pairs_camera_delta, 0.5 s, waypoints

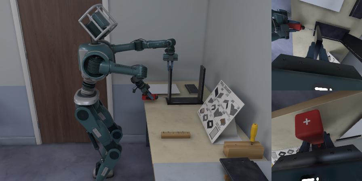R 135 53 1998, 66 69 29, -1 -37 93, 42. L 273 -170 1920, 2 94 35, 100 -3 1, 15. Base. Camera 829, -1 -93 -36

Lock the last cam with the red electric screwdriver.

R: position x=+10 y=+0 z=+0 rotation rx=+0.2 ry=-0.1 rz=-0.8 grip=-10 | L: position x=+1 y=+22 z=+8 rotation rx=-0.5 ry=+0.1 rz=+1.6 grip=-14 | base forward=+0 left=+0 turn_left=+0.0
